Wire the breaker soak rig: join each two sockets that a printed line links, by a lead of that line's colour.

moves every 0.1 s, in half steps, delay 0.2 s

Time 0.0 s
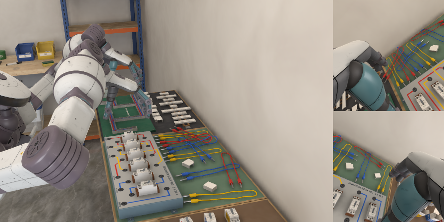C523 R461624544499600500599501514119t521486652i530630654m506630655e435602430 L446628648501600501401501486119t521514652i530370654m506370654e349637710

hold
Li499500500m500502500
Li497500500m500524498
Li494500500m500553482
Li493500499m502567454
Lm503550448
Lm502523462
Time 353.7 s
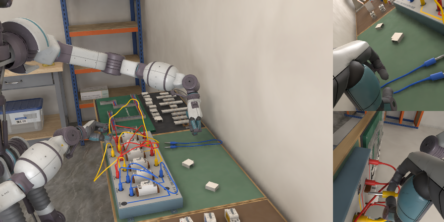C523 R430683627588537530476481595000t522543632i528570634m508556579e341683487 L527698652501600496480504598009t524463633i526421635m509446593e424624720

hold
hold
hold
R500504500504500500500
R498510500508500501500
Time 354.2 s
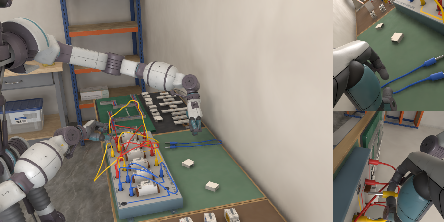C523 R431683627588536530476481595000t522543632i528570634m508556579e341683487 L527698652501600496480504598009t524463633i526421635m509446593e424624720

R498512498508500501500
R498512498508500501500
R498512500508500503500
R498512500
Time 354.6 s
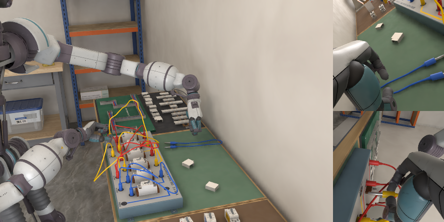C523 R430685627588536532476476594000t522543632i528570634m508556579e337684487 L527698652501600496480504598009t524463633i526421635m509446593e424624720

R500510500502500500500
R502512500
R502512500
R500512500
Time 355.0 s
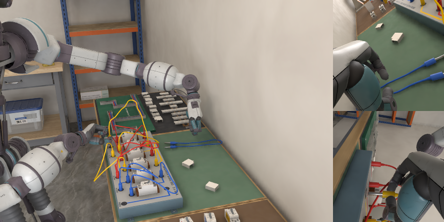C523 R430688627587535533476472593000t522543632i528570634m508556579e335684487 L527698652501600496480504598009t524463633i526421635m509446593e424624720

R498510502
R498508500
R500504500
hold
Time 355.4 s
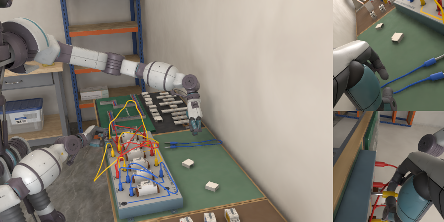C523 R430690627588535533476472593000t522543632i528570634m508556579e335684487 L527698652501600496480504598009t524463633i526421635m509446593e424624720

hold
hold
R500506500497500508500
R500514500495500515500
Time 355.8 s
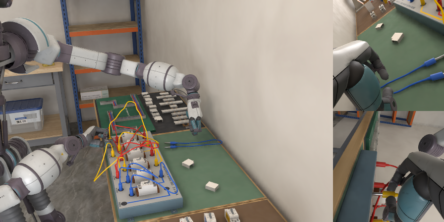C523 R430690627588535533476472593000t522544632i528570634m508556579e335684487 L527698652501600496480504598009t524463633i526421635m509446593e424624720

R500522500497500510500
R500528500
R500530500500500502500
R500532500
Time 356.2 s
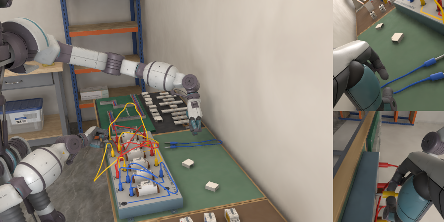C523 R430693627585542532478472594000t521544632i528570634m508556579e337684487 L528698652501600496480504598009t524463633i526421635m509446593e424624720

R500528500
R500524500
hold
hold
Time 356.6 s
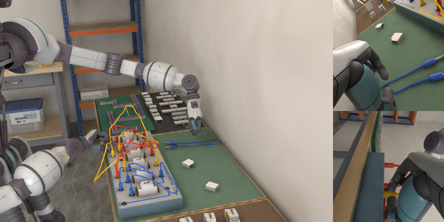C523 R430697627585542533478471593000t519544631i528570634m508556579e336684487 L527698652501600496480504598009t524463633i526421635m509446593e424624720

R500510500
R500504500
R500502500
hold
